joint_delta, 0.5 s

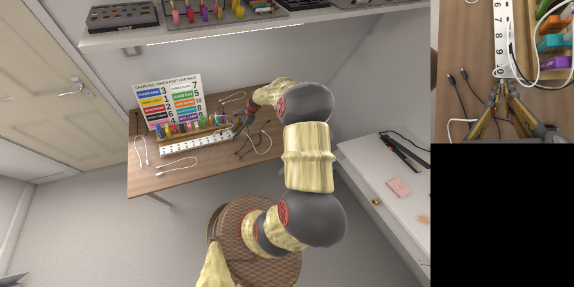R joints 2 9 48 77 20 53 59, 581 57 60, -9 27 -96, 96 28 -1, 7. Torso joints 131. Base. Camera 45 192 826, 51 0 -86, 1 -100 0

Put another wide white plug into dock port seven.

R512495488497494522498493
